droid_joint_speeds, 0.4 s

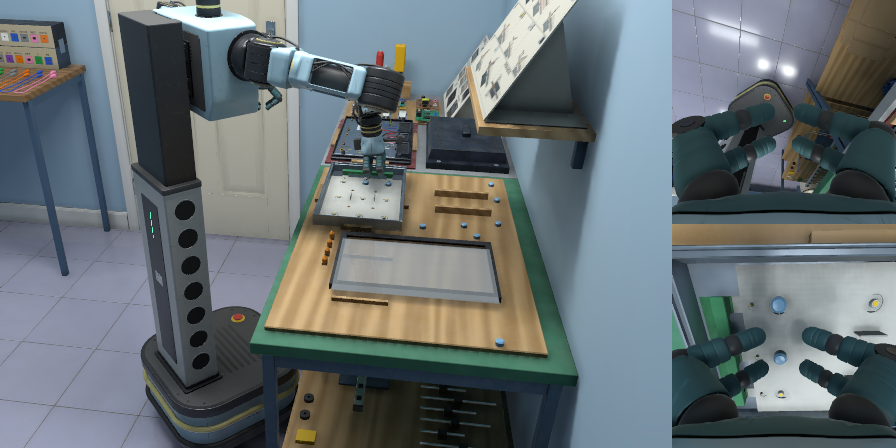R joints 79 57 -107 113 -115 71 18, 425 -243 45, 10 -10 -99, -71 -71 0, 29, tips 19 -23 109, 19 23 109, -19 23 109, -19 -23 109. L joints 81 77 -98 125 -102 78 19, 373 290 113, 0 0 -100, 86 -51 0, 15, tips 19 16 109, 19 -15 109, -19 -15 109, -19 16 109. Torso joints 734. Base. Camera -683 -1479 777, 54 70 -47, 79 -61 2

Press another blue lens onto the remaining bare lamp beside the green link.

[0.05, 0.36, 0.04, -0.35, 0.04, -0.08, -0.51, 0.74, 0.000, 0.000, 0.000, 0.000, 0.000, 0.000, 0.000, 0.000, 0.000, 0.000, 0.000, 0.000, 0.00, 0.00, 0.00, 0.00, 0.00, 0.00, 0.00, 0.87, 0.000, 0.000, 0.000, 0.000, 0.000, 0.000, 0.000, 0.000, 0.000, 0.000, 0.000, 0.000, -0.001, 0.000, 0.000, 0.000]
